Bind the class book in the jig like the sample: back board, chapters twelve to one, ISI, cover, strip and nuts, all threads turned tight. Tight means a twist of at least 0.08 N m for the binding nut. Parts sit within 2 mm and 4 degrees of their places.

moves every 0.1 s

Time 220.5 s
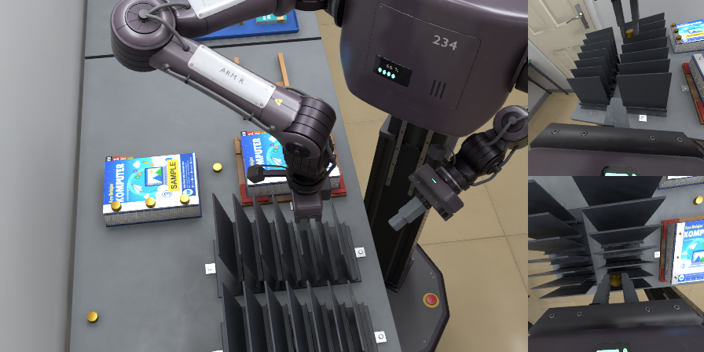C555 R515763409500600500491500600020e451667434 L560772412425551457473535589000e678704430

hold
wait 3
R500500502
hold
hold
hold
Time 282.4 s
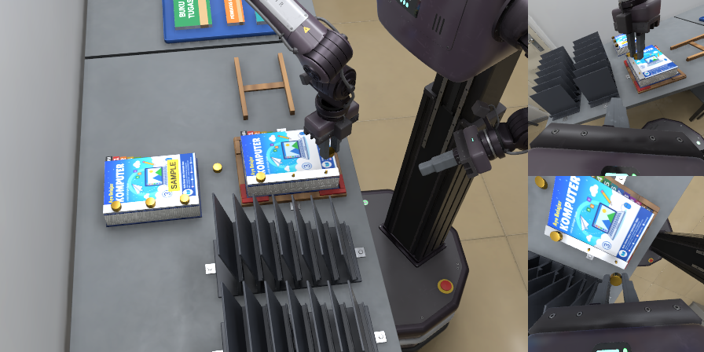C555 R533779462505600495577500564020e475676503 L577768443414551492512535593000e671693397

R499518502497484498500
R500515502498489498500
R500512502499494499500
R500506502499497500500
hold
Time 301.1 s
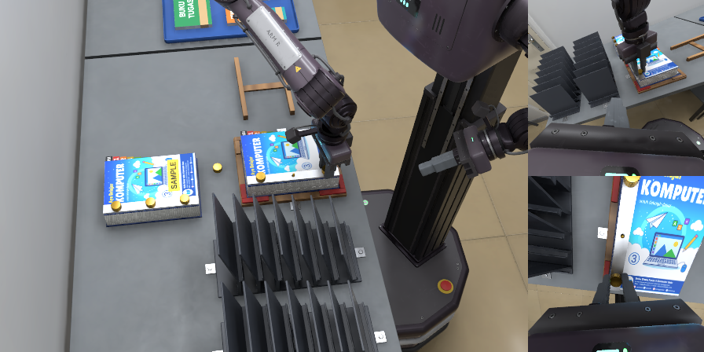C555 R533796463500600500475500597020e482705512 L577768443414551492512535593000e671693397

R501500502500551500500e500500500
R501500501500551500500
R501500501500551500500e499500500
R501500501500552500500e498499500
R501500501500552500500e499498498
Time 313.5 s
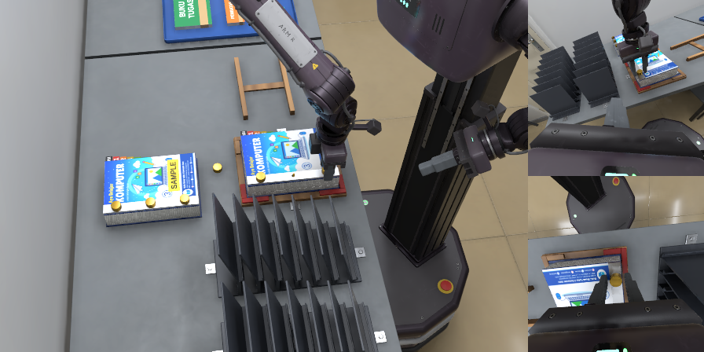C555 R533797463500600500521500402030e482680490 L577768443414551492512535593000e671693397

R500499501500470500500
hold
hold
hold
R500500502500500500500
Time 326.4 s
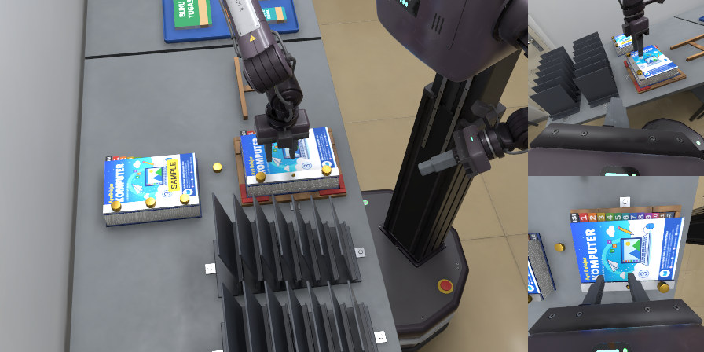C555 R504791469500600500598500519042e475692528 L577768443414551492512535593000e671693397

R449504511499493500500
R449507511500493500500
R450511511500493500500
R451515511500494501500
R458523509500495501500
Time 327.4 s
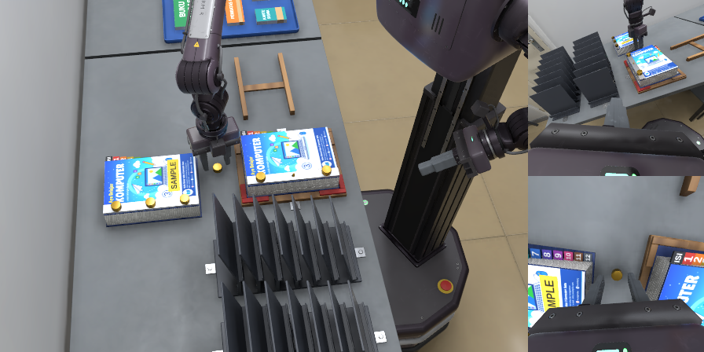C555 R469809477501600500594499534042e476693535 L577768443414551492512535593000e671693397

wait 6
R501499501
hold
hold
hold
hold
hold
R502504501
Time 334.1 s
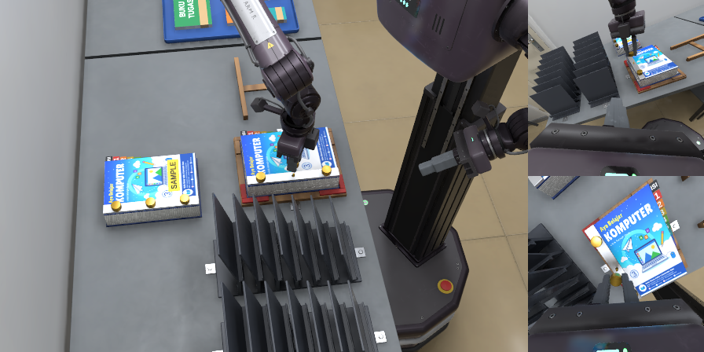C555 R514787461500600500535500594020e475689515 L578768443414551492512535593000e671693397

R501518502
R500517501
R500512501
R500507502
R501504501
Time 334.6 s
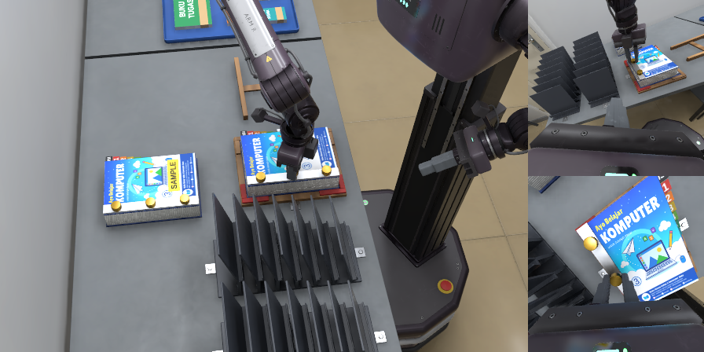C555 R514795461500600500535500594020e476693515 L577768443414551492512535593000e671693397

R501503501
hold
hold
R500500501500520500500
R500500502500540500500e502508506
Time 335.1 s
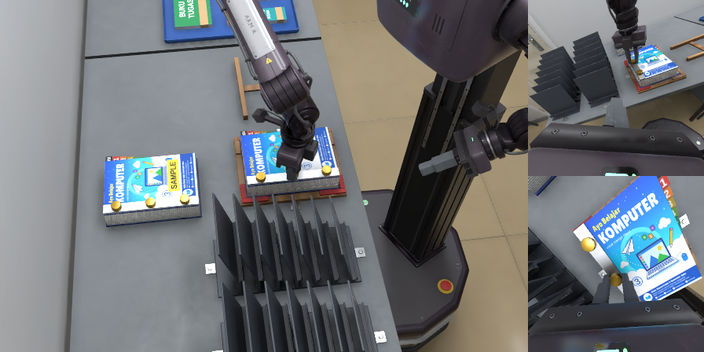C555 R514796461500600500546500589020e476694515 L578768443414551492512535593000e671693397

R500500502499547500500
R500500502500548500500
R500500502500548500500
R500500502500548500500e503509506
R500500502500548500500
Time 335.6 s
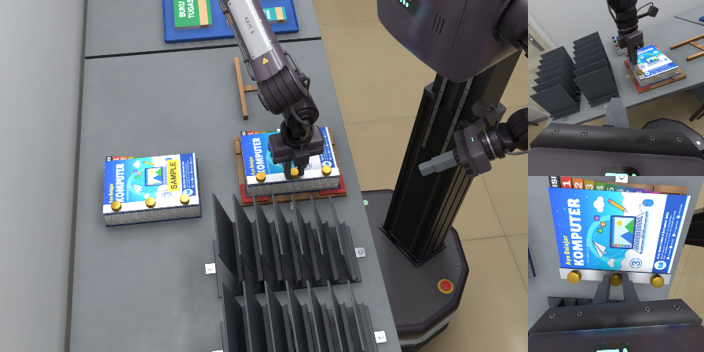C555 R514796461500600500598500518020e478700520 L578768443414551492512535593000e671693397

R500500502500547500500
R500500502500547500500
R500500502500548500500e504509505
R500500502500548500500
R500500502500544500500
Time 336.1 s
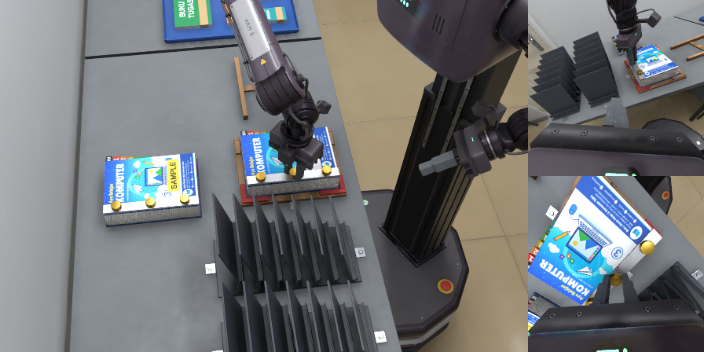C555 R514796461500600500574500433020e481706523 L578768443414551492512535593000e671693397

R500500502500528500500
hold
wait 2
R500500502500500500510
hold
R500500502500499500500
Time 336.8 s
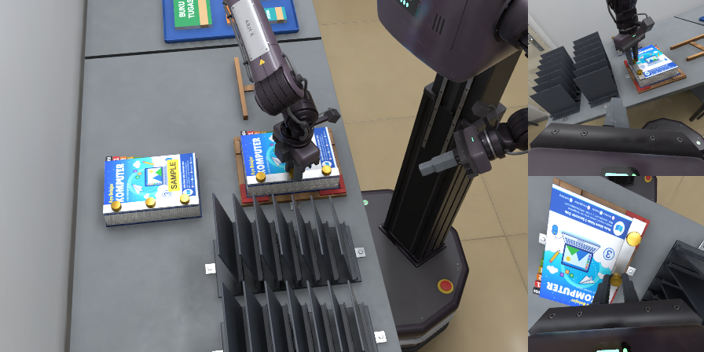C555 R514796461500600500555500417020e482707524 L578768443414551492512535593000e671693397

hold
hold
hold
R501500501500488500500
R501500501500467500500e495491494
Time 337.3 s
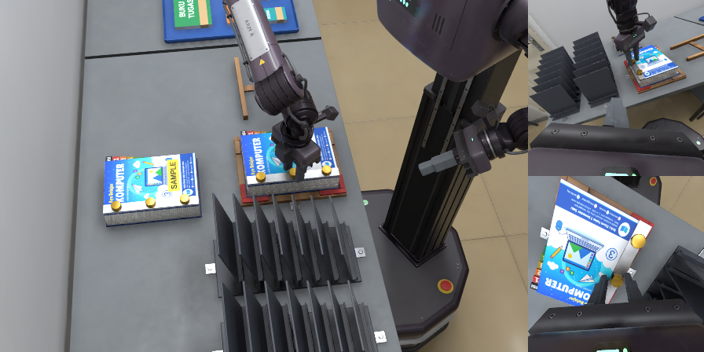C555 R514796461500600500567500426030e481707524 L577768443414551492512535593000e671693397

R500499500500452500500
R500499500500448500500
R501499501500448500500
R501499501500448500500e495488493
R501499501500447500500
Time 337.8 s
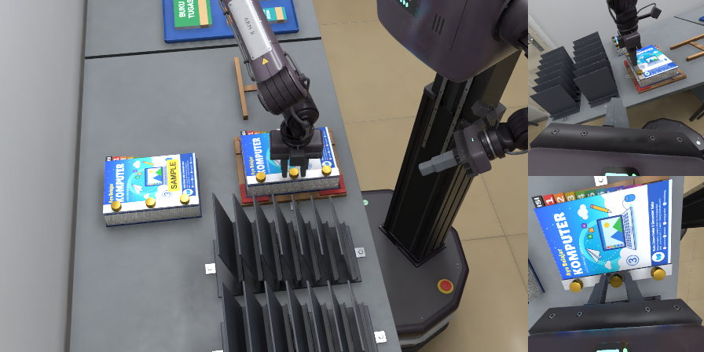C555 R514796461500600500599500515030e478701520 L578768443414551492512535593000e671693397

R501500501500447500500
R500500501500448500500e496488492
R500499500500448500500
R500499501500448500500
R501500501500448500500e496486491
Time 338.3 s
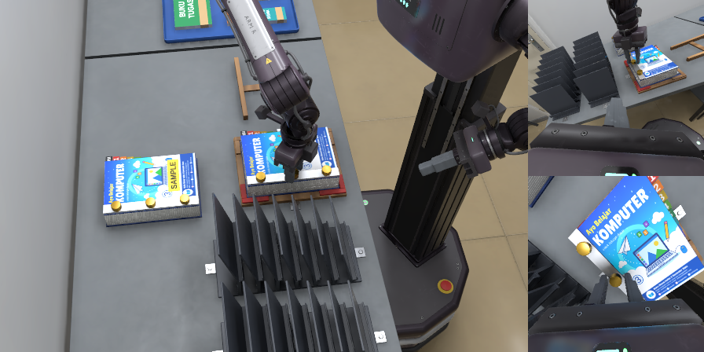C555 R514796461500600500541500591030e476694516 L577768443414551492512535593000e671693397

R501499501500448499500
R500499501500448500500
R500499501500448500500e498485489
R501500501500448500500
R501499501500448500500
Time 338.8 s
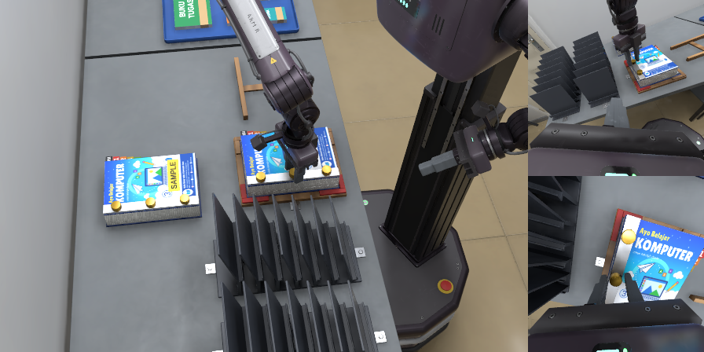C555 R514796461500600500446500584030e475687510 L577768443414551492512535593000e671693397

R500499501500447500500e500484488
R500499501499448499500
R500500501500448500500e500491493
R500500501500448500500e501496495
R500499501500448500500e500500500
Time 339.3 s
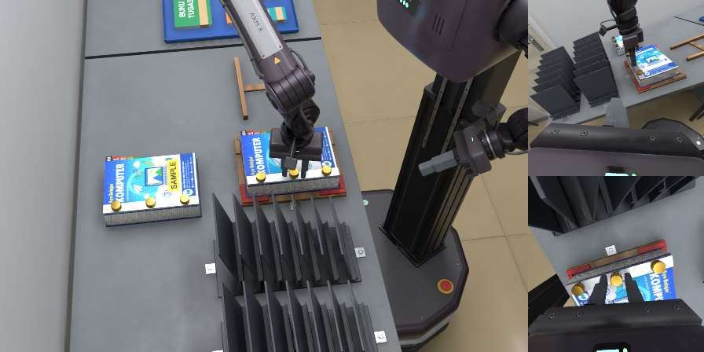C555 R514796461500600500400500510030e476681505 L578768443414551492512535593000e671693397

R500499501500448500500e500500500
R501500502500448500500e500499499
R500500501500459500500
R500500501500480500500
hold
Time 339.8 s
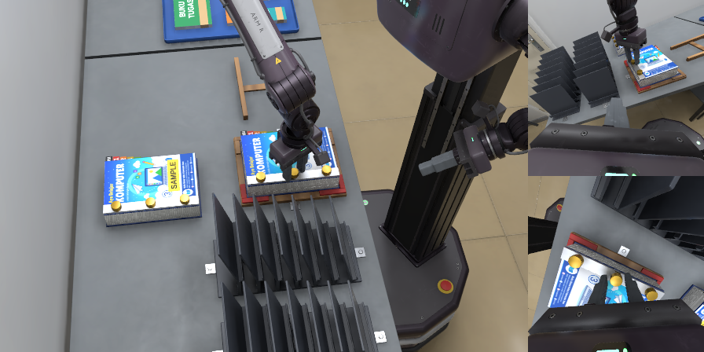C555 R514796461500600501422500437030e476680503 L578768443414551492512535593000e671693397

hold
R500499501500501500470
hold
hold
hold
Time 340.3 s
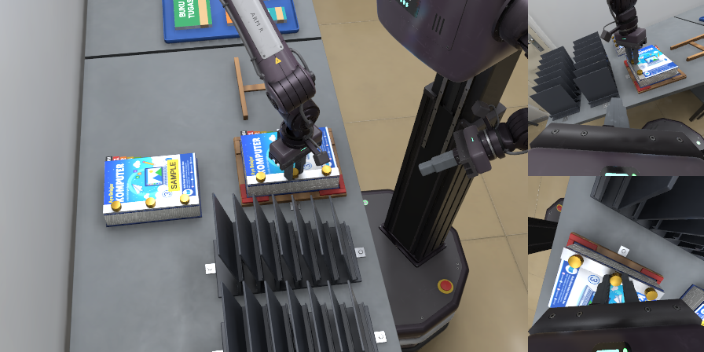C555 R514796461500600501422500438021e476679503 L577768443414551492512535593000e671693397

hold
R501500501
R501500501499503500500
R501500501499522500500
R501500501500542500500
R501500501500551500500
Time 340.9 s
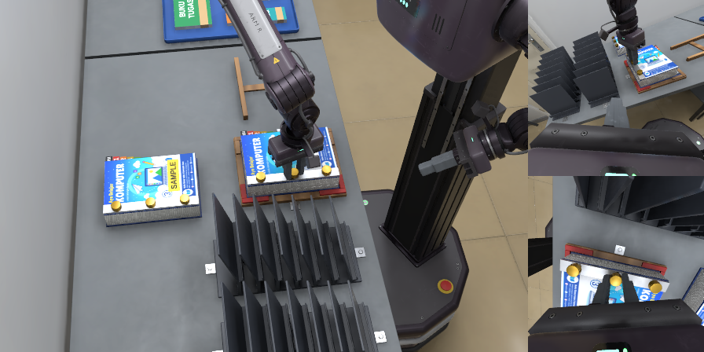C555 R514796461500600501406500466021e475683506 L577768443414551492512535593000e671693397

R501500501499553500500
R501500501499552500500
R501500501500552500500
R500500501500552500500e501512509
R500500501500552500500
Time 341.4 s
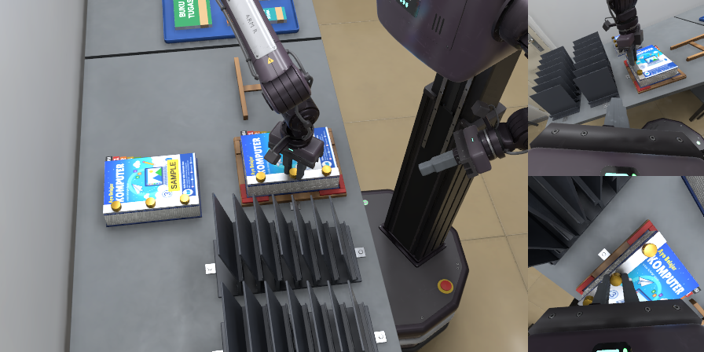C555 R514796461500600500415500553021e476691513 L577768443414551492512535593000e671693397

R500500501500552500500
R500500501500552500500
R500500501500553500500
R500500502500553500500
R500500502500552500500e503509507
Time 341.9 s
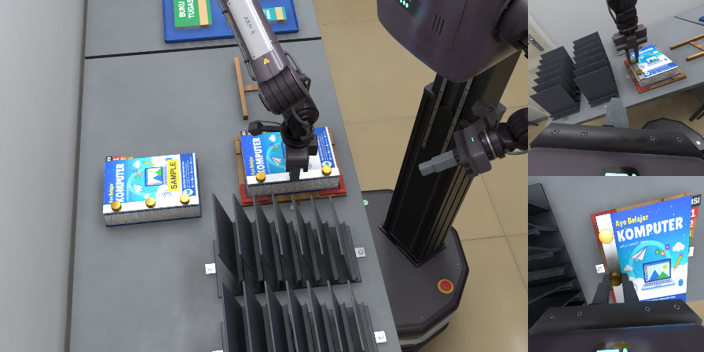C555 R514796461500600500509500600021e478699519 L578768443414551492512535593000e671693397

R500500502500552500500
R500500502500552500500
R500500502500552500500
R500500502500552500500
R500500502500552500500e504509505
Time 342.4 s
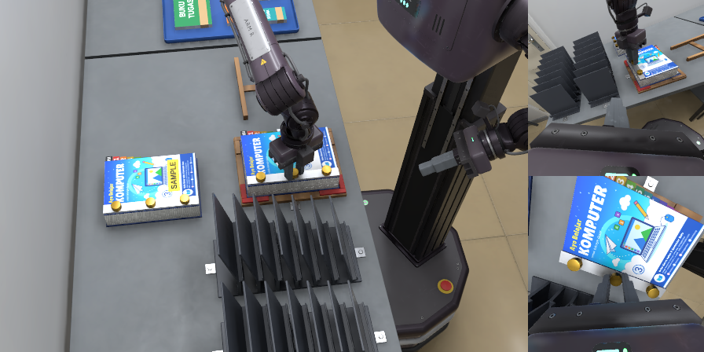C555 R514796461500600500588500547021e480705523 L578768443414551492512535593000e671693397

R500500502500552500500e500500500
R500500502500552500500
R500500502500553500500e500500499
R501500503500553500500e499498498
R501500503500552500500
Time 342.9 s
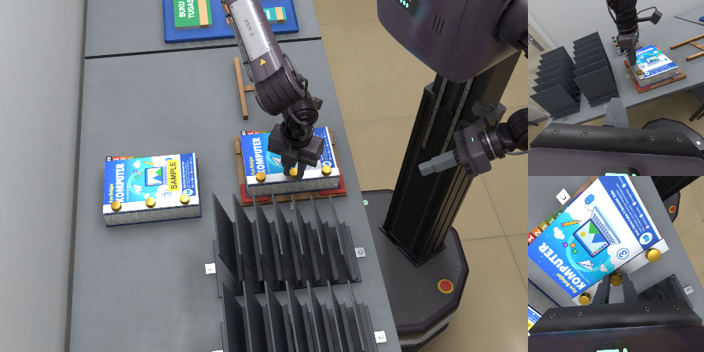C555 R514796461500600500587500451021e480705523 L578768443414551492512535593000e671693397

R501500502500548500500
R501500502500530500500
hold
hold
R501500502500500500500
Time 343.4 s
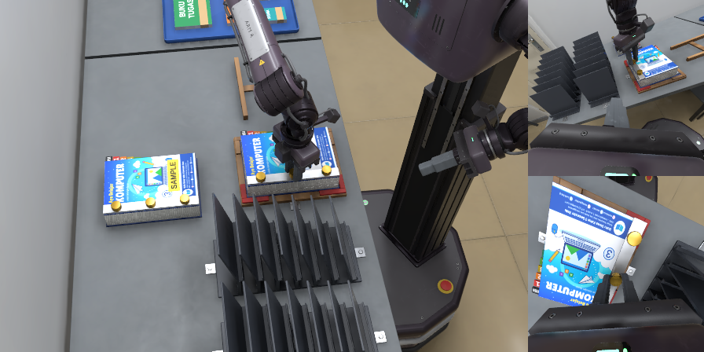C555 R514796461500600500556500417021e482708524 L578768443414551492512535593000e671693397

hold
R501500502500500500510
hold
hold
hold
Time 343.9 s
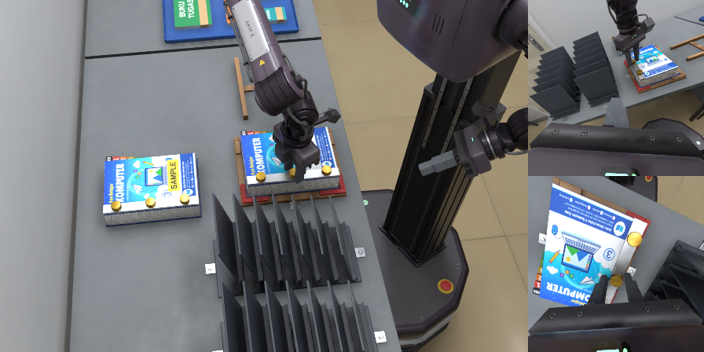C555 R514796461500600500555500417031e482708524 L578768443414551492512535593000e671693397

R501499501500495500500
R500499501500477500500e496492495
R500499500500458500500
R500499500500449500500
R501500501500448500500
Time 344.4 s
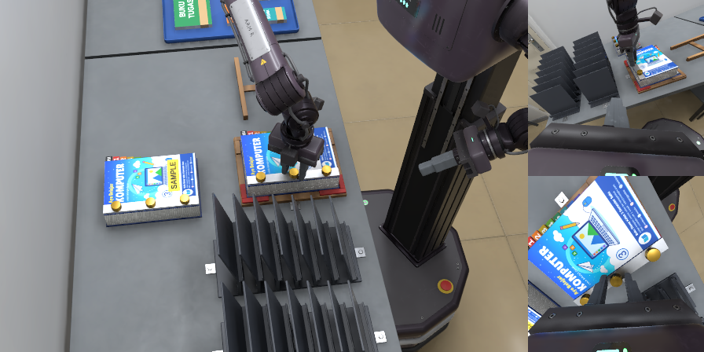C555 R514796461500600500594500466031e480705522 L577768443414551492512535593000e671693397

R501500501500448500500
R501499501500448500500e495487492
R500499501500447500500
R500499501500448500500
R500500501500448500500
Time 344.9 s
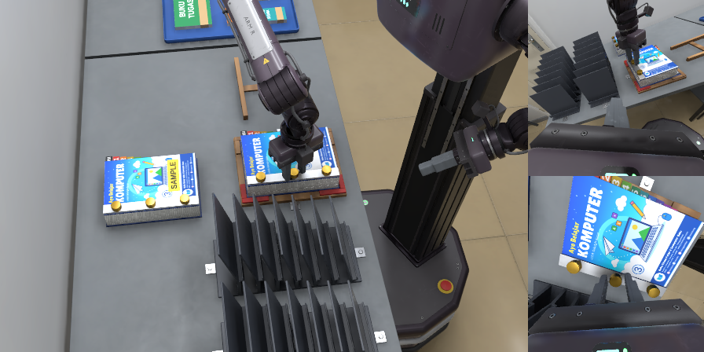C555 R514796461500600500580500560031e478699519 L577768443414551492512535593000e671693397

R500500501500448500500e496486489
R501499501500448500500
R501499501500447500500
R500499501500448500500
R500499501500448500500e498486489
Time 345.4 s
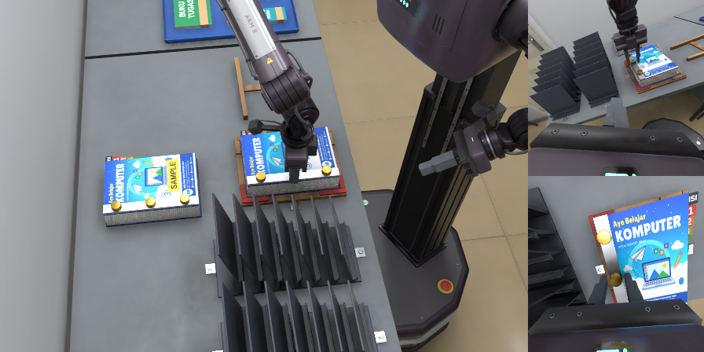C555 R514796461500600500492500600031e476692514 L577768443414551492512535593000e671693397

R501500501500448500500
R500500501499448500500
R501499501500448500500e499484488
R500499501500448500500
R500499501500448500500
